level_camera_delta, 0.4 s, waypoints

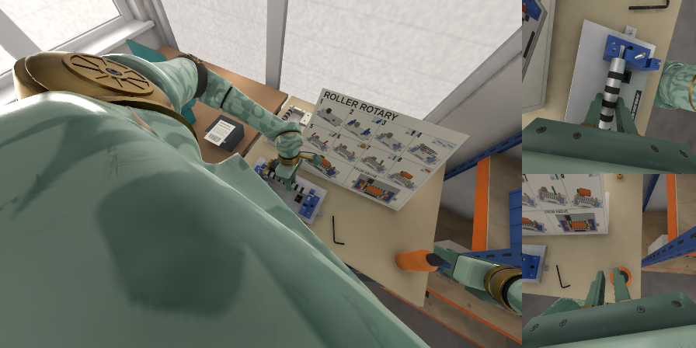R 442 479 41, 15 87 48, 96 -2 -27, 15. L 107 613 283, 15 95 -27, -51 -16 -85, 23. Base. Head 50 62. Camera 662, 0 88 47, 100 0 0

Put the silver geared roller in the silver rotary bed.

R500500500 L500500501500500500515 B500500500
